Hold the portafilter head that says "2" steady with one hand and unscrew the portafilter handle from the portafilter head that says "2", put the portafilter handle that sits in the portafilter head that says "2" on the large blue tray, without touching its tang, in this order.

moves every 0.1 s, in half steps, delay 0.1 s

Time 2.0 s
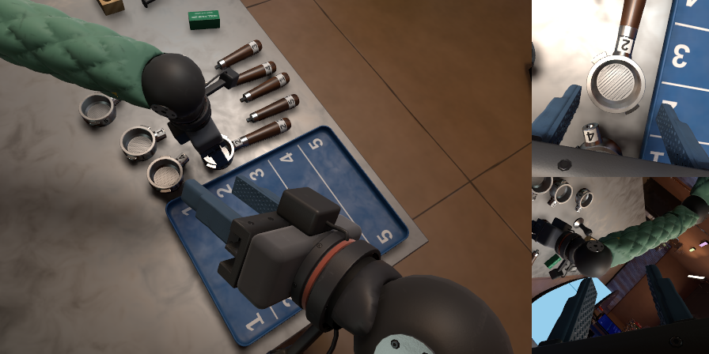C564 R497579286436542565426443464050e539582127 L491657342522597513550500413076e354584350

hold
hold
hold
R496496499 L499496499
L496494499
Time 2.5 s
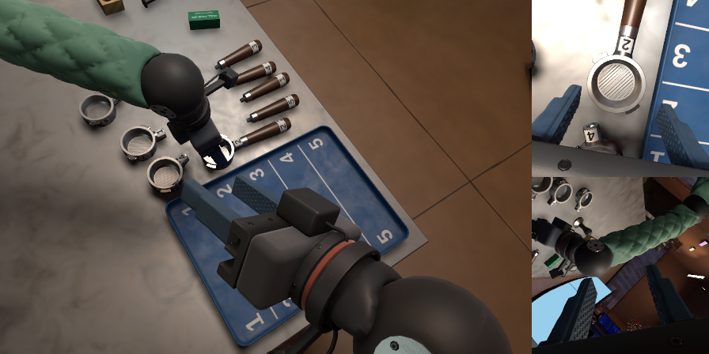C564 R497579286436542565426443463050e539582127 L491657342522597513550500413076e354584350

hold
R497496497
hold
L500502500
L503522506500502500500
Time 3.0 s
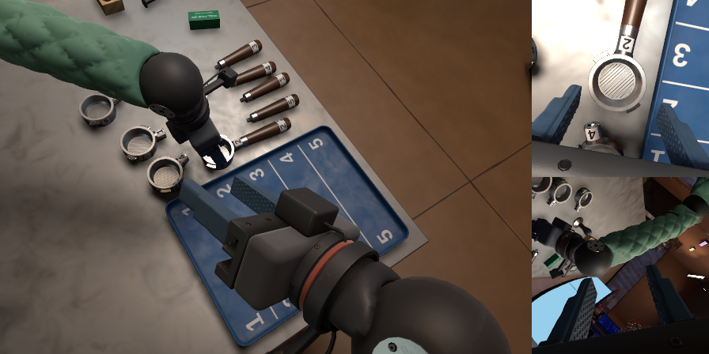C564 R496579286436542565426444463050e539582127 L491657342522597513550500413076e354584350

L503542511
L503552511
L506546508
L506540503
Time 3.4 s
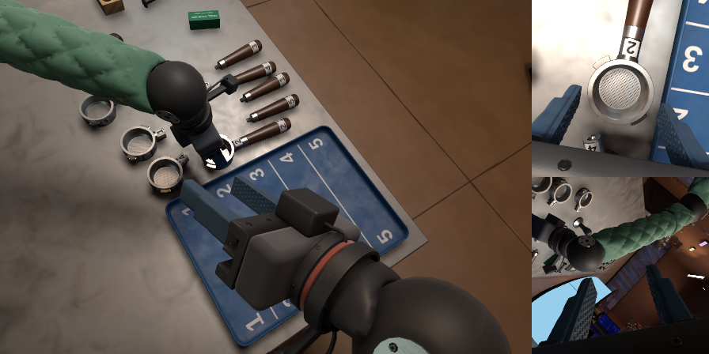C564 R496579286436542565426443463050e539582127 L492664344522597513549501413076e355588351

L504526501
L501514499
hold
hold
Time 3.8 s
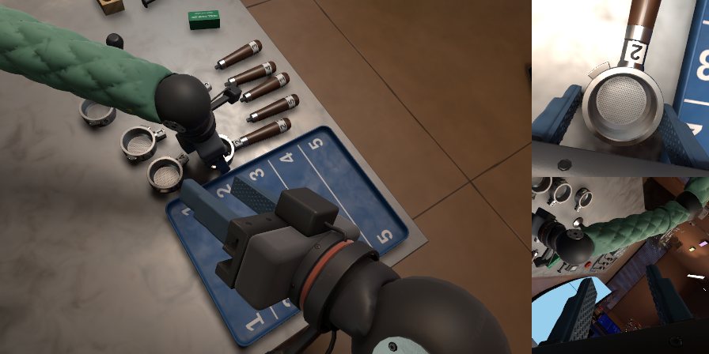C564 R496579286436542565426444463050e539582127 L493671345522597513549501413076e357591351

hold
hold
hold
L499494499
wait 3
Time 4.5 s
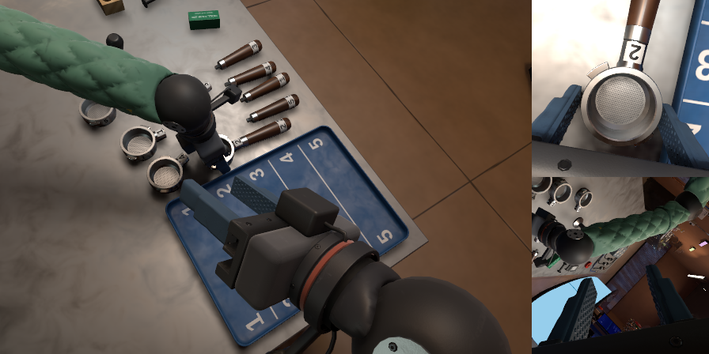C564 R496579286436542565426444463050e539582127 L493671344522597513549500413076e357591351

L499498499500502500460
L499498499500502500460
L499498499500500500460
L499496499500500500490
R497498500497502503500 L499492499500500500490
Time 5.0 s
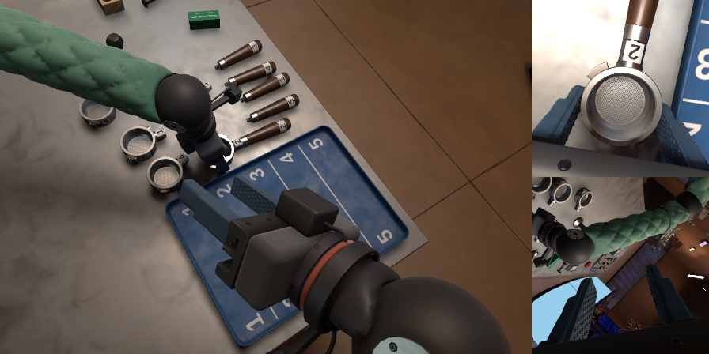C564 R496579286436542565426444463050e539582127 L493671344522597513549500413069e357591351

R496500501487508513500 L499474499500500500490e513490496
R493502502476516524500 L499448499
R490504502462524539500 L497416497503502497500
R489504503453530549500 L490400493506504494500
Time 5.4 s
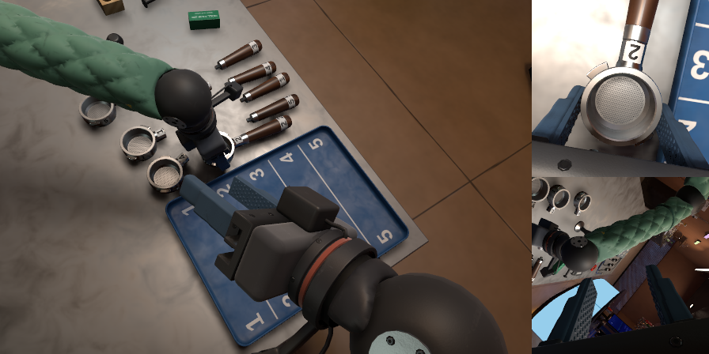C564 R496580287436542565430434473050e539581127 L493667345522597513549500413069e357588350

R489506506447534552500 L476404485515516484500
R490506504447534552500e492462514 L461418479525526474500
R490506504447534552500 L451436475529532470500
R493504504446534553500 L451444473532534470500
